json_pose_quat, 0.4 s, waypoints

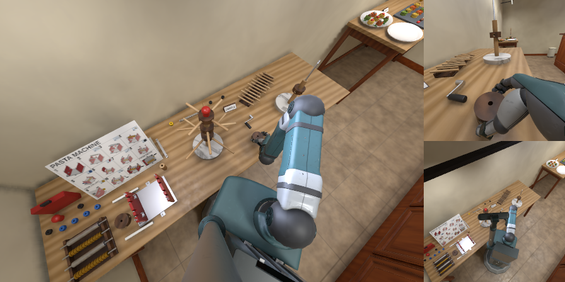R 527 123 863, 38 59 -71, 84 -54 0, 77, tips 15 2 124, 24 94 126, 7 93 125. Base. Camera -5 200 1737, 38 19 -90, 45 -89 0
{"arm": {"position": [0.527, 0.123, 0.863], "rotation": [0.183, -0.811, -0.442, -0.336], "gripper": 0.077, "thumb": [0.015, 0.002, 0.124], "index": [0.024, 0.094, 0.126], "middle": [0.007, 0.093, 0.125]}, "base": [0.000, 0.000, 0.000]}

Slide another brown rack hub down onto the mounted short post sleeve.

{"arm": {"rotation": [0.181, -0.814, -0.436, -0.337], "gripper": 0.066, "thumb": [0.015, 0.006, 0.124], "index": [0.024, 0.087, 0.126], "middle": [0.006, 0.087, 0.125]}}
